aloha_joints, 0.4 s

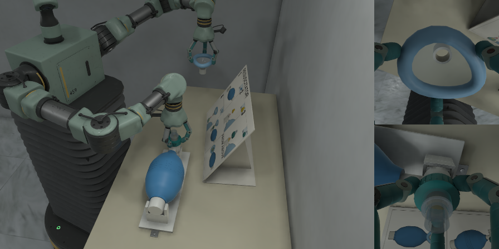R joints 86 7 -83 88 -135 119 134, 482 41 105, 0 0 -100, 6 100 0, 44, tips 0 -30 145, 27 14 146, -25 16 146. L joints 133 72 -117 104 -119 125 -26, 405 447 240, 0 0 -100, 98 -22 0, 92, tips 0 57 146, 46 -27 147, -45 -26 146. Torso joints 313. Base. Camera 918 -710 881, -35 69 -63, 89 46 1
[2.319, 1.263, -2.044, 1.820, -2.072, 2.178, -0.457, 0.65, 0.000, 0.057, 0.146, 0.046, -0.027, 0.147, -0.045, -0.026, 0.146, 1.497, 0.116, -1.444, 1.544, -2.357, 2.079, 2.340, 0.31, 0.000, -0.030, 0.145, 0.027, 0.014, 0.146, -0.025, 0.016, 0.146, 0.313, 0.000, 0.000, 0.000]

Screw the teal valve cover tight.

[2.319, 1.263, -2.043, 1.821, -2.072, 2.178, -0.455, 0.54, 0.000, 0.012, 0.134, -0.002, 0.003, 0.126, 0.004, 0.008, 0.120, 1.472, 0.115, -1.406, 1.545, -2.413, 2.133, 2.541, 0.20, 0.000, 0.007, 0.124, -0.019, -0.009, 0.111, 0.016, -0.012, 0.112, 0.313, 0.000, 0.000, 0.000]
